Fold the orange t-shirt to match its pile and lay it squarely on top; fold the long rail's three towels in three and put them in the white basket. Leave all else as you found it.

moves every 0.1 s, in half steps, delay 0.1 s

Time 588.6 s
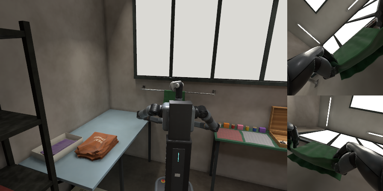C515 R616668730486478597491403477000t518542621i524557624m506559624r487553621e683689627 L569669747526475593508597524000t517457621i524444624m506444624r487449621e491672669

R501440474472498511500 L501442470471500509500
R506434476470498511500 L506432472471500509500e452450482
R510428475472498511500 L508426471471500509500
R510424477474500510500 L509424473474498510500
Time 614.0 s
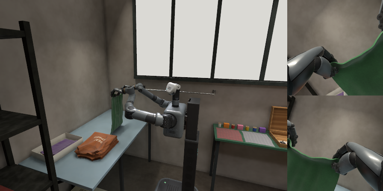C515 R436612703431568477428436526000t518542621i524556624m506557623r487553621e558651710 L419613656437576516572564475000t517458622i524444625m506445624r487451621e473621556

hold
hold
hold
hold
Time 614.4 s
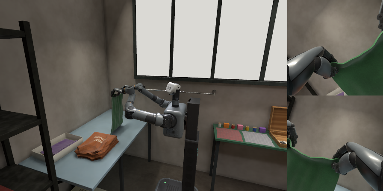C515 R436612703431568477428436526000t518542621i524556624m506557623r487553621e558651710 L419613656437576516572564475000t517458622i524444625m506445624r487451621e473621556

hold
hold
hold
hold
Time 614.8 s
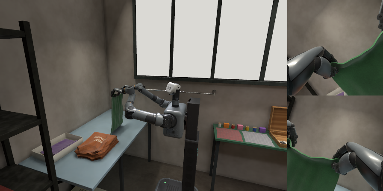C515 R436612703431568477428436526000t518542621i524556624m506557623r487553621e558651710 L419613656437576516572564475000t517458622i524444625m506445624r487451621e473621556

hold
R496490500501500502500 L497490499
R494480500 L496480500501500502500
R490474502501498504500 L491474504501502504500
R484470504502498506500 L487470505501502504500
